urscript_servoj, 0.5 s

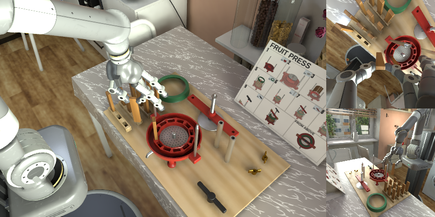R joints -18 -5 6 129 -20 63 45, 399 135 247, 6 -3 -100, 80 -59 7, 20, tips 0 -24 175, 30 106 170, 0 19 177, -30 106 170. Torso joints 706. Camera 265 -472 899, 24 60 -76, 90 -42 -5
servoj([-0.3155, -0.0876, 0.1011, 2.2554, -0.3540, 1.0932, 0.7882])
rq_move(222)
set_thumb([0.000, -0.024, 0.175])
set_index([0.030, 0.106, 0.170])
set_middle([0.000, 0.019, 0.177])
set_ring([-0.030, 0.106, 0.170])
set_torso([0.706])

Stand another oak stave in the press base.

servoj([-0.2623, 0.0404, -0.0041, 2.1075, -0.3038, 1.0817, -0.1009])
rq_move(247)
set_thumb([0.000, -0.005, 0.168])
set_index([0.030, 0.096, 0.176])
set_middle([0.000, -0.008, 0.165])
set_ring([-0.030, 0.095, 0.176])
